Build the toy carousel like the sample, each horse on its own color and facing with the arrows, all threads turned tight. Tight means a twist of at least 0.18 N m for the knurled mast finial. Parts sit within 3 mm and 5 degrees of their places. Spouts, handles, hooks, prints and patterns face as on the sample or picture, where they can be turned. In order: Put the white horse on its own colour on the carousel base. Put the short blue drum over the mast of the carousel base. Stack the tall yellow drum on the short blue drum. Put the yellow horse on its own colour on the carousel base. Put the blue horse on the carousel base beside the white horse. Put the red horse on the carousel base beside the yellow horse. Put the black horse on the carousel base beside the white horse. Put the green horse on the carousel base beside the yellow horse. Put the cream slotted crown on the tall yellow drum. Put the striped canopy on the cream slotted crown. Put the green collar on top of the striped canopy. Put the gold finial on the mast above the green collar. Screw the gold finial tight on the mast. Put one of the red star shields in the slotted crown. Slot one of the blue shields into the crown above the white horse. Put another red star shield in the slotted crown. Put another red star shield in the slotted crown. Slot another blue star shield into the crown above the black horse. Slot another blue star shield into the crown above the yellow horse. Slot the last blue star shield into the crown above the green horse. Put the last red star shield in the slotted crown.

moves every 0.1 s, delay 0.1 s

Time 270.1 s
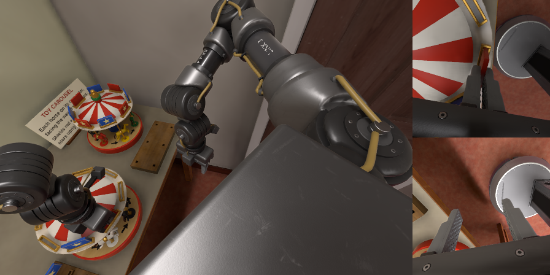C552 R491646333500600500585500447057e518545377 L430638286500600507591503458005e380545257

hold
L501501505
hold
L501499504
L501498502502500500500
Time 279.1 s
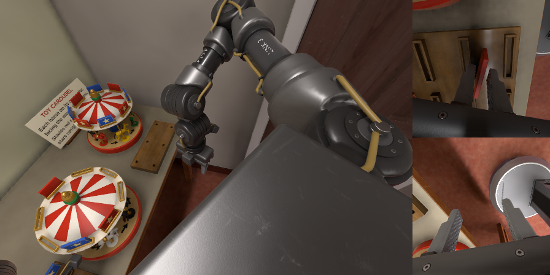C552 R491646332500600500585500447057e518545377 L408681242500600500587500450017e363578214

hold
L500498500
L500488500
L500474500500503500500
L500456501501514499500e493464506
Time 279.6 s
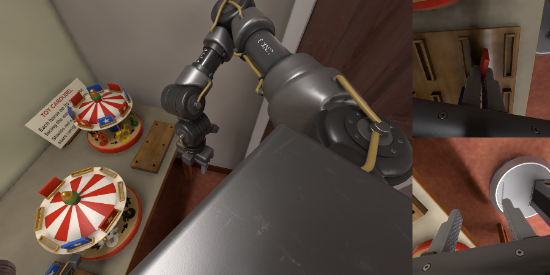C552 R491646332500600500585500447057e518545377 L408679242500600500587500450005e363577214

L500443502501527499500
L497436507501541499500
L494436514501549498500
L488441525500554498500
L483447535500556497500e501451504
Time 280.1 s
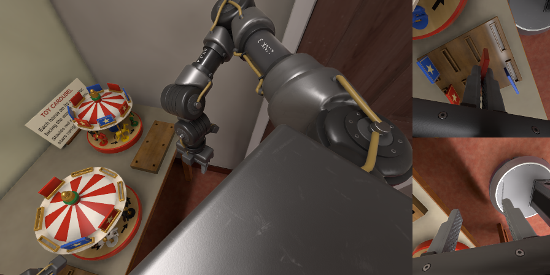C552 R491646332500600500585500447057e518545377 L406653244502600502553501415005e359556215

L478456545500555497500e504457510
L475464550500552497500e508466517
L476477548500540498500e509478522
L479489542500526499500
L487502525500512500500
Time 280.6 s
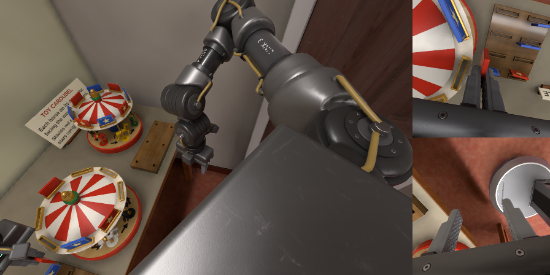C552 R491646332500600500585500447057e518545377 L396633265507600498470500405005e361537221

L494509510
L499509500501501500500
hold
hold
hold
